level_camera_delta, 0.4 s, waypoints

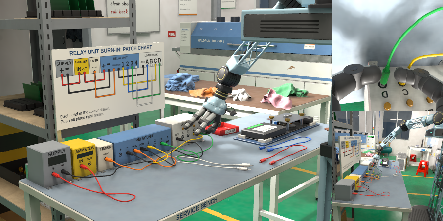R 173 522 1940, -36 93 0, -59 -23 -77, 17, tips 0 -21 158, 30 124 157, 0 19 160, -30 125 157. Base. Camera 571, 0 21 98, 100 1 0

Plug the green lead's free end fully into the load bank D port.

R497509497501495502501t500500500i500500500m500500500r500500500 B500500500
